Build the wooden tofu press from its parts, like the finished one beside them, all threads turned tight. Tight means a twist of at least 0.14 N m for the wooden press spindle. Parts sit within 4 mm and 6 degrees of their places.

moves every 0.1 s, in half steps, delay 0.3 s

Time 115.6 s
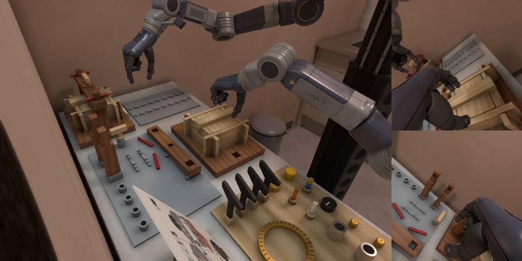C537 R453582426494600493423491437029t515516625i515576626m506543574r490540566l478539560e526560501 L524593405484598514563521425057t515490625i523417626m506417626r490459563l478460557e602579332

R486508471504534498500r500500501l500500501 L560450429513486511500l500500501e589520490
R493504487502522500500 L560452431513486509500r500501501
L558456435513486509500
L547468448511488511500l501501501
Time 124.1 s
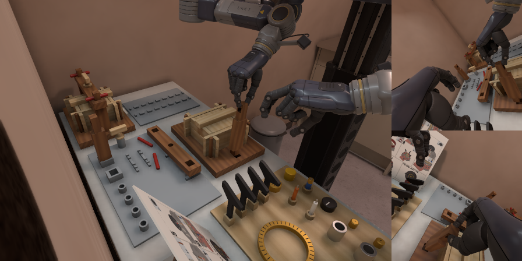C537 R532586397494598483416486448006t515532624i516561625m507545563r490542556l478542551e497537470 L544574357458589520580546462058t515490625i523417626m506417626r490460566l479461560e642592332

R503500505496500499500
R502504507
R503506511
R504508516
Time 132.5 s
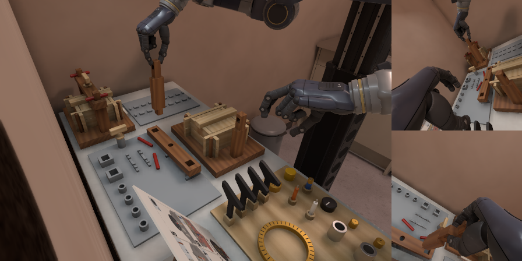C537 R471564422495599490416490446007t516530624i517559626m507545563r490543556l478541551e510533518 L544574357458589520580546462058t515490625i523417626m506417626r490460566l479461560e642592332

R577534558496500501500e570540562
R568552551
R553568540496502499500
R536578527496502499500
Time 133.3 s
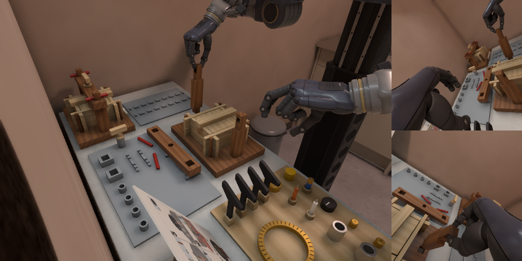C537 R501580445494599485416486448007t516530624i517559626m507545563r490543556l478541551e541554543 L544574357458589520580546462058t515490625i523417626m506417626r490460566l479461560e642592332

hold
hold
R498498501498504501500
R495498503496508501500t504523492
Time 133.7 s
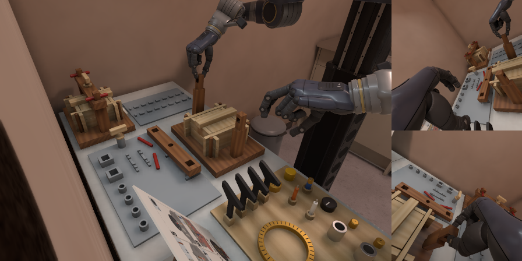C537 R502586445494598483416486448007t516530624i517559626m507545563r490543556l478541551e543556543 L544574357458589520580546462058t515490625i523417626m506417626r490460566l479461560e642592332

R500502506496508499500
R503506511
R506508514
R506510514
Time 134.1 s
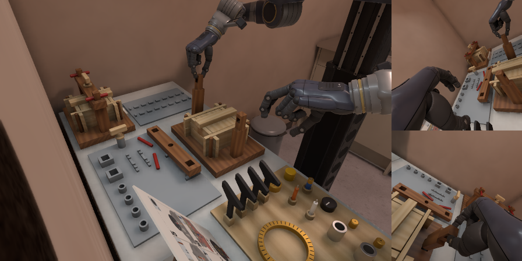C537 R501586445493598482414485451007t516530624i517559626m507545563r490543556l478541551e543557543 L544574357458589520580546462058t515490625i523417626m506417626r490460566l479461560e642592332

R502510501504498499500
R498508485509498498500
R495510474513500498500
R494510471518500497500
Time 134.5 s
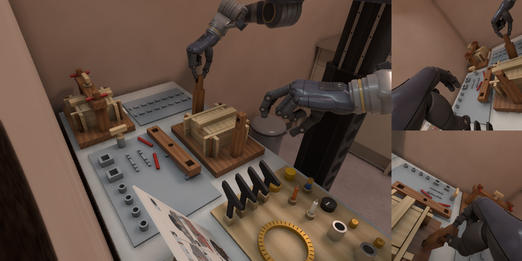C537 R501588448493598481413485452007t517530624i517559626m507545563r490543556l478541551e548559544 L544574357458589520580546462058t515490625i523417626m506417626r490460566l479461560e642592332

R495510474518500497500
R498510479513500498500
R501508488
R501506496
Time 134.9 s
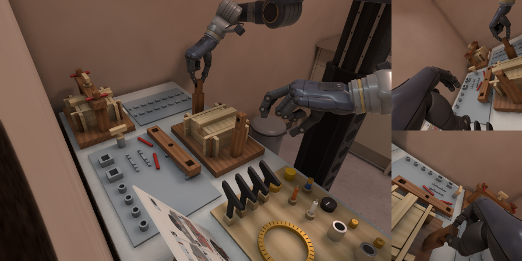C537 R500590443495599491414491450007t517530624i517559626m507545563r490543556l478541551e534555539 L543574357458589520580546462058t515490625i523417626m506417626r490460566l479461560e642592332

R502502501
hold
hold
hold
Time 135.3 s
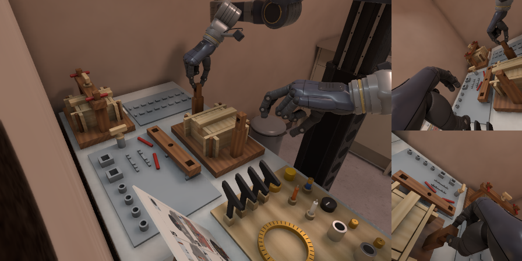C537 R500592440497600497413496450007t517530624i517559626m507545563r490543556l478541551e526554534 L544574357458589520580546462058t515490625i523417626m506417626r490460566l479461560e642592332

hold
Rt502512497i501488496 L484508512500488494500
R502498501t500499500i500499500 L465518527500474487500
R501496502t500499500i500501500 L444530542498470485500
R501494502t500498500i500502500 L429538550498470487500
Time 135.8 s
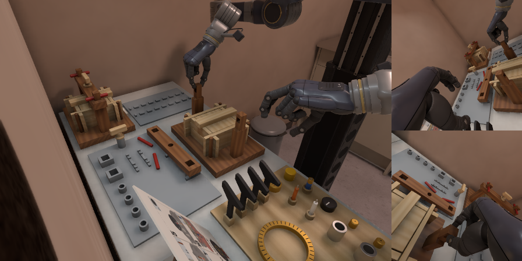C537 R500592440497600497414495450007t517530624i517559626m507545563r490543556l478541551e526554534 L543574357458589519581546463058t515490625i523417626m506417626r490460566l479461560e641592331

R501482502499496502500t500497500i500503500 L421542556500470487500
R499470502499490502500t500493499i500510499m500499503r500499502l500499501e505480506 L421544558500468487500
R489470509498480501500t499492500i499510500m500499506r500500504l501497503e527484522 L421546558498468487500
R476474518495470503500t498497500i498507499m500498507r500499504l501498505 L421546556498468487500
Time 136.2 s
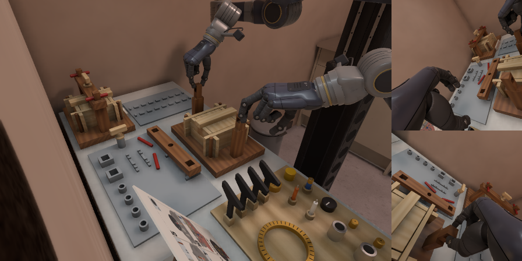C537 R500592440497600497413495450011t517528624i517561626m507545563r490543556l478541551e526553534 L532581365465593511591537480058t515490625i523417626m506417626r490460566l479461560e631589328

R461474526494466505500m500500506r500497504 L421548556498470487500
R449474531494466505500m499500505r500498504l500500502 L419550556498470487500e389486547
R442476533494466505500r500499505l500500502 L420552554500468487500e395482555
R442478533494464507500m500500502 L422554552500468487500e402480565
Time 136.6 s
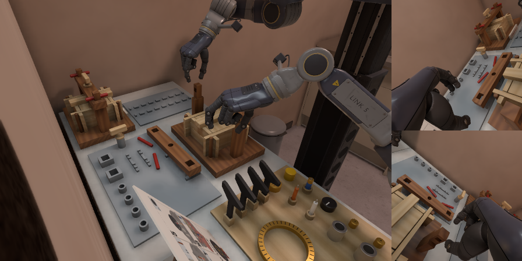C537 R497586442496600495422493438022t516521624i516571626m507543569r490542560l479539554e532551538 L515591377473596503596527502058t515490625i523417626m506417626r490460566l479461560e605588330

R442480533492464506500l500500502 L425556551498470487500e412480574
R444484534494464505500 L425558549498470487500e418478582
R449486531494464505500l500500502 L430562548500470485500e426476589
R455488526494464507500 L436564542500470485500
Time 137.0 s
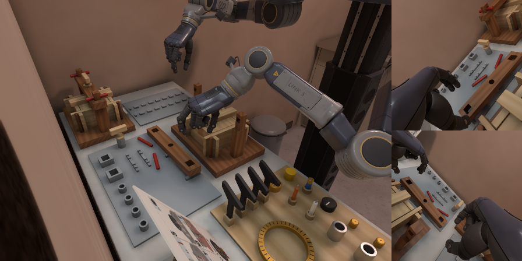C537 R484581449494599489441487421021t515522624i515572625m506543574r490540565l479539557e539554542 L497602389483599497596517524058t515490625i523417626m506417626r490460566l479461560e582584342

R465494521496466507500 L454558530500468487500
R477500514496468505500 L477546516500470487500
R492500506497480503500 L492526506500482492500
R500498500
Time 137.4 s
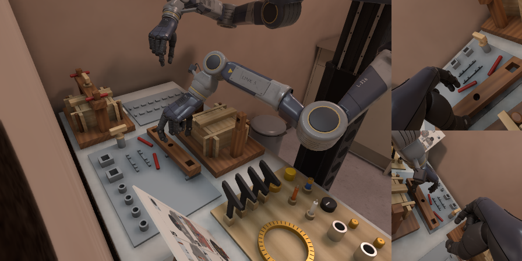C537 R472578456495598482464481409021t515522624i515572625m506543574r490540566l478539559e535559539 L481616399495600494589507545058t515490625i523417626m506417626r490460566l479461560e566579361

hold
hold
hold
hold
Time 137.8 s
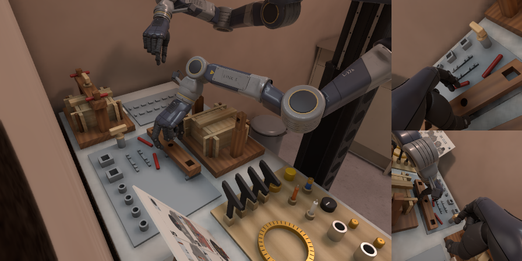C537 R468578458495598479479479405021t515522624i515572625m506543574r490540566l478539559e532561536 L478622402503600493582502557058t515490625i523417626m506417626r490460566l479461560e562576371

L502500499
R503498497 L503498497
R503498497
hold
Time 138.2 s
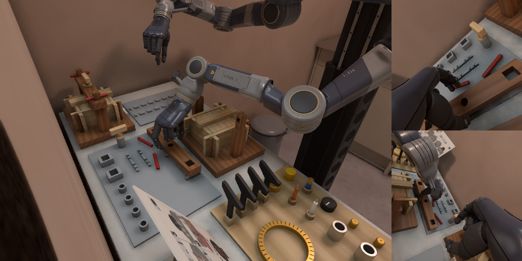C537 R468578458495598479479479405021t515522624i515572625m506543574r490540566l478539559e532561536 L478622402502600493582502557058t515490625i523417626m506417626r490460566l479461560e562576371

hold
L504512501t500496500i500504500m500504500
L503524503499500502500t500495500m500505500
L503526503i500504500m500505500
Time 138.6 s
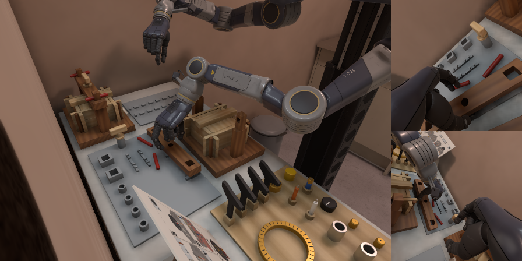C537 R468578458495598479479479405021t515522624i515572625m506543574r490540566l478539560e532561536 L478622401503600493582502557058t515490625i523417626m506417626r490460566l479461560e562577371

L502520501t500496500i500505500m500505500
L502512499t500496500i500505500m500506500
L502504499t500496500i500506500m500506500
L502500499t500496500i500506500m500506500
